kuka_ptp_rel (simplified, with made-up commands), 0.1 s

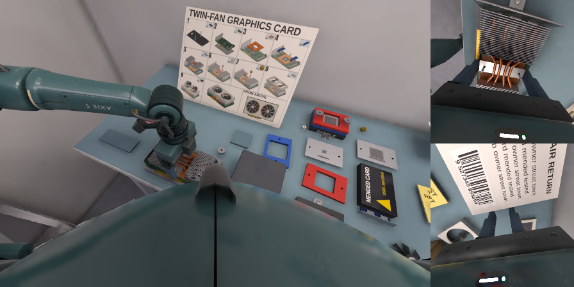R joints 68 79 -79 44 95 -79 -101, 356 -717 41, 1 0 -100, 91 -41 1, 28. L joints 88 33 -105 119 -100 77 -28, 355 94 34, 0 0 -100, 91 -41 0, 92. Torso joints 357. Base. Head 0 54. Camera 102 0 473, 58 0 -81, 0 -100 0

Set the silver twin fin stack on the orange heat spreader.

L: PTP_REL {A1 -0.07, A2 0.00, A3 -0.03, A4 -0.05, A5 -0.04, A6 -0.04, A7 -0.03}
L: GRIP(103.8)
